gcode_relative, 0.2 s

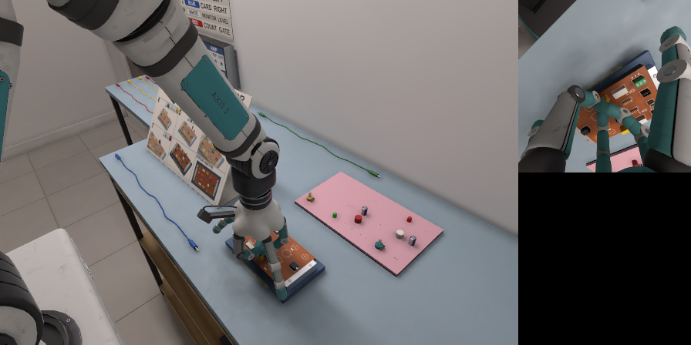R 450 55 845, -2 2 -100, 100 1 -2, 0, tips 0 -6 132, 106 -35 134, 5 3 132, -7 5 132, -106 -35 134. Base. Camera 195 -317 1403, 47 64 -61, 77 -63 -7

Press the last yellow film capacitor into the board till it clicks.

G91 G1 X0.7 Y0.1 Z9.3
M100 (middle) -0.8 -1.1 -0.4
